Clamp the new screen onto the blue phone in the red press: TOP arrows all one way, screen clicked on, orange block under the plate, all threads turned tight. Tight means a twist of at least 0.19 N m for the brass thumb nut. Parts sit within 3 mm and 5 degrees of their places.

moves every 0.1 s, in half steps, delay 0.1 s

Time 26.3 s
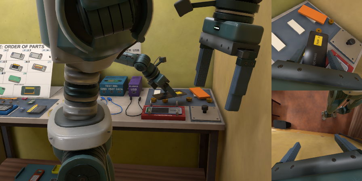C518 R533539367483599498478498598110e492450325 L537605551562575523536499407070e433542554

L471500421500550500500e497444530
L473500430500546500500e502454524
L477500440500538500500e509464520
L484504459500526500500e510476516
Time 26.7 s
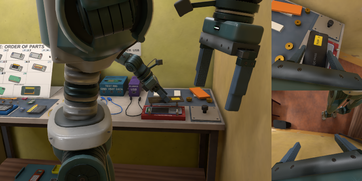C518 R533539367483599498478498598110e492450325 L531605534566575500501499400070e432531559

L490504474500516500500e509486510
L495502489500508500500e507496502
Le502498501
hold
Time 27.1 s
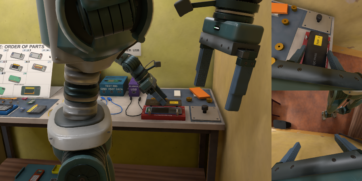C518 R533539367483599498478498598110e492450325 L528605528566575491487499401070e433527561

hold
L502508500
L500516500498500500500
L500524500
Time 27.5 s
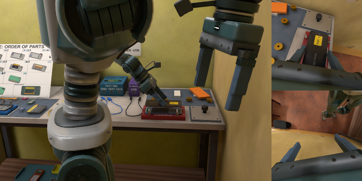C518 R533539367483599498478498598110e492450325 L528607528566575491487499401070e433529561

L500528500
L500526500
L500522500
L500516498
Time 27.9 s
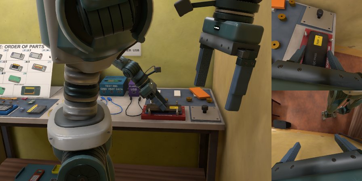C518 R533539367483599498478498598110e492450325 L528612528566575490487499401070e433532560

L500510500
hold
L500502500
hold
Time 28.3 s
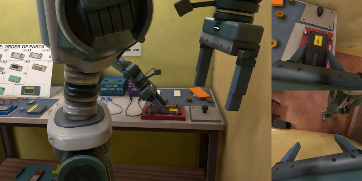C518 R533539367483599498478498598110e492450325 L528614528566575490487498401070e433534559

hold
hold
L500500500500500500510
L500500500500500500509
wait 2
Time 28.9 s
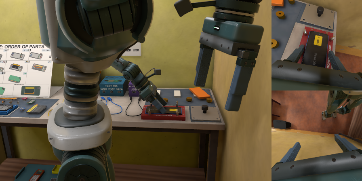C518 R533539367483599498478498598110e492450325 L528614528566575490487498401079e433534559

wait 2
L500494500
L500490500500500500460
L500488500500500500460
L502492500500500500460
L502496500500500500466
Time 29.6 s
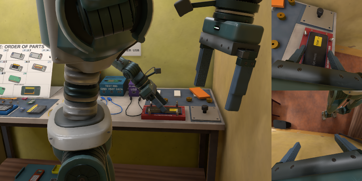C518 R533539367483599498478498598110e492450325 L528612528566575490487499401068e434533559

hold
L500502500
L500506500
L500510500
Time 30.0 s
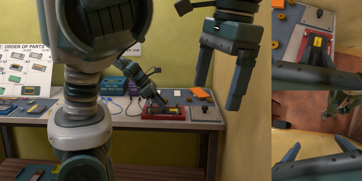C518 R533539367483599498478498598110e492450325 L528612528566575490487499401034e434532560

L500512500
L500512500
L500512500
L500518500
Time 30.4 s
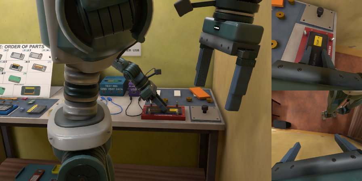C518 R533539367483599498478498598110e492450325 L529614528566575490487499401034e434534559

L498524500
L498526500
L498528500
hold
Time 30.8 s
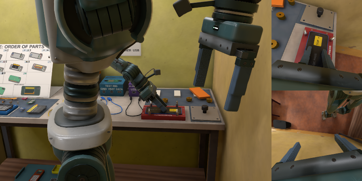C518 R532539367483599498478498598110e492450325 L528614528567574491487499401034e433535558

hold
L500514500e501508496
L500502500
L502488501
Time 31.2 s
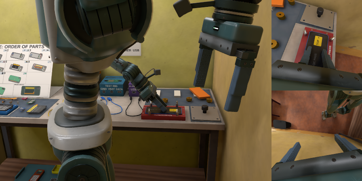C518 R533539367483599498478498598110e492450325 L528614528566574490487499401034e433534558

L506472507500494502500
L518452524501482504500
L531442542500468508500
L545446557498456511500
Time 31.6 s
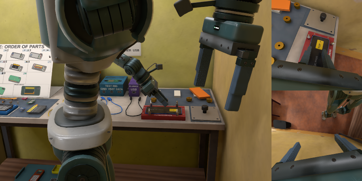C518 R533539367483599498478498598110e492450325 L532605532564577498499499400034e435531561

L548458564499450513537e530532497
L546468565499448513500
L546474565497448511500
L546480565497448511500
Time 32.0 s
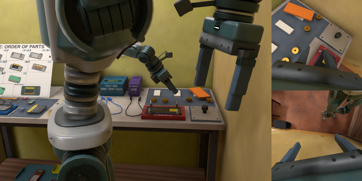C518 R533539367483599498478498598110e492450325 L541599544555582517531499405049e440536560

L546484565495448512500
L546486565495446512500
L546488563492446510500
L546488563492446508500
